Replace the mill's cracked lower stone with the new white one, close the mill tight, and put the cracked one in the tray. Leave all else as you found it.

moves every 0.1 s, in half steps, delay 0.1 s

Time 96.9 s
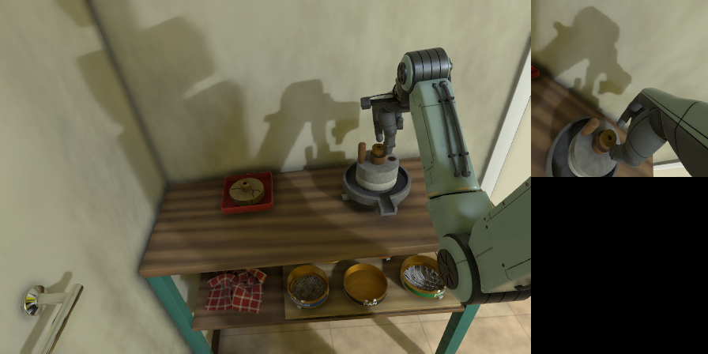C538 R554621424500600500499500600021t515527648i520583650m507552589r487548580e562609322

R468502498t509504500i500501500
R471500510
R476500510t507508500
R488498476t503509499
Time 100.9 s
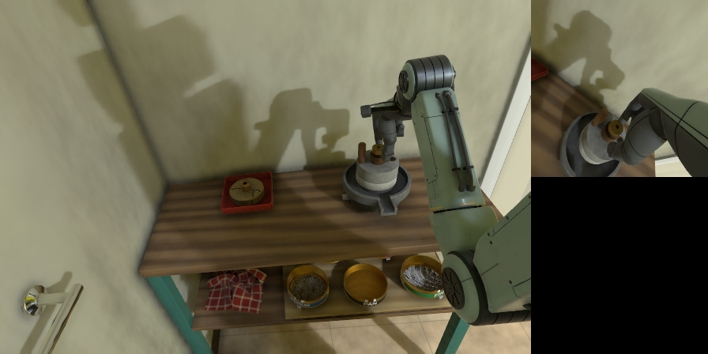C538 R553622417500600500499500600022t520529648i519588650m508552590r487548580e562611315

R509500479i501490499
R511500510i501489498
R512502545i501489498
R499500566i500493499
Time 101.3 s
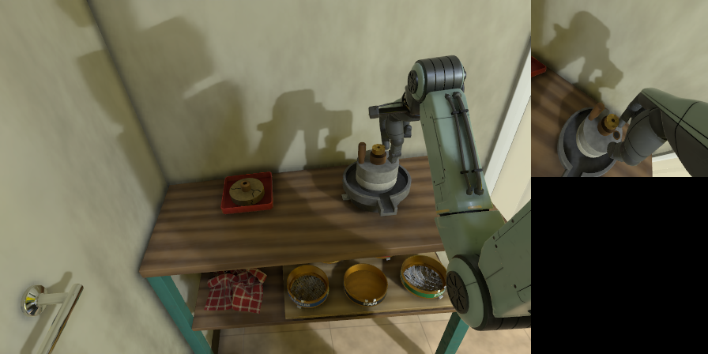C538 R557622417500600500499500600018t520529648i520581649m508552590r487548580e563612314

R486500566i500502501
R485500529i499505501
R489498490
R486498477t505504500
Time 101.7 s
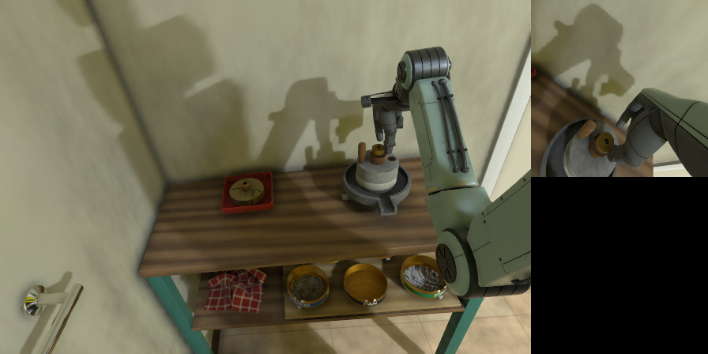C538 R555622426500600499499501600021t515526648i520581650m508552590r487548580e563609323

R478500479t507502500
R472502489i500501500
R468502498t508504500
R471500508t508506500
